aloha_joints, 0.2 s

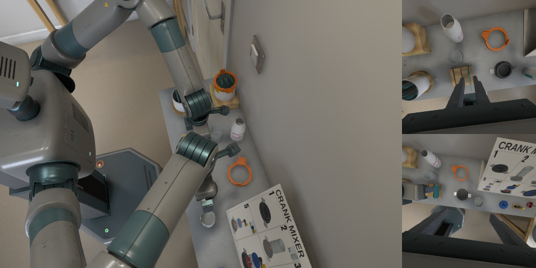R joints -24 136 40 117 -50 78 -132, 470 -295 297, 0 0 -100, 0 -100 0, 128. L joints 127 -3 -125 100 -51 55 77, 514 -82 131, 0 0 -100, 0 -100 0, 26. Torso joints 609. Camera 449 -485 1062, 7 41 -91, 97 -24 -3
[2.223, -0.044, -2.186, 1.739, -0.890, 0.956, 1.350, 0.20, -0.421, 2.367, 0.700, 2.039, -0.876, 1.361, -2.304, 1.00, 0.609]

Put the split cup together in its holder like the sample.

[2.220, -0.045, -2.188, 1.741, -0.892, 0.952, 1.352, 0.20, -0.421, 2.368, 0.700, 2.039, -0.876, 1.361, -2.304, 1.00, 0.609]
